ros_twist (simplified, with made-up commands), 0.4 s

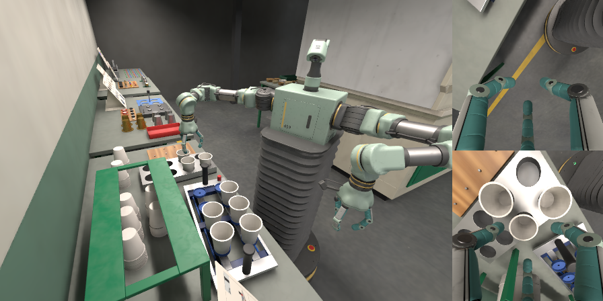R 383 -439 180, -1 0 -100, 7 100 0, 88, tips 0 -52 147, 45 26 146, -45 26 146. L 391 320 193, 0 0 -100, -72 -69 0, 48, tips 0 32 146, 27 -16 147, -28 -16 147. Base. Camera 992 335 708, -66 -57 -49, -66 75 2

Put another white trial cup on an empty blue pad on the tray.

right_twist: {linear: {x: -0.037, y: -0.164, z: -0.072}, angular: {x: 0.02, y: -0.02, z: 0.00}}
right_gripper: {position: 0.088}
right_thumb: {thumb_x: 0.000, thumb_y: 0.000, thumb_z: 0.000}
right_index: {index_x: 0.000, index_y: 0.000, index_z: 0.000}
right_middle: {middle_x: 0.000, middle_y: 0.000, middle_z: 0.000}
left_twist: {linear: {x: 0.000, y: -0.001, z: 0.000}, angular: {x: 0.00, y: 0.00, z: 0.00}}
left_gripper: {position: 0.048}
left_thumb: {thumb_x: 0.000, thumb_y: 0.000, thumb_z: 0.000}
left_index: {index_x: 0.000, index_y: 0.000, index_z: 0.000}
left_middle: {middle_x: 0.000, middle_y: 0.000, middle_z: 0.000}
cmd_vel: {linear: {x: 0.000, y: 0.000}, angular: {z: 0.000}}
